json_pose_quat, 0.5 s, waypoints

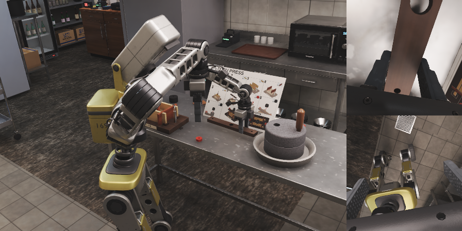R 303 -157 1261, 0 0 -100, 0 -100 0, 110. L 506 364 895, 1 0 -100, 60 80 0, 39. Base. Camera 351 -1186 1760, -12 89 -45, 99 10 -6
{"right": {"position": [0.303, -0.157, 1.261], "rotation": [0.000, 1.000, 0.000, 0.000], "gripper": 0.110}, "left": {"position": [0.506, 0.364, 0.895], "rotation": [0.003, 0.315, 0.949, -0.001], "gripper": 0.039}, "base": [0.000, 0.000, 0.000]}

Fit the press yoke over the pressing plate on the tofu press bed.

{"right": {"position": [0.302, -0.157, 1.261]}, "left": {"position": [0.472, 0.390, 1.092], "rotation": [0.002, 0.440, 0.898, 0.000], "gripper": 0.028}}
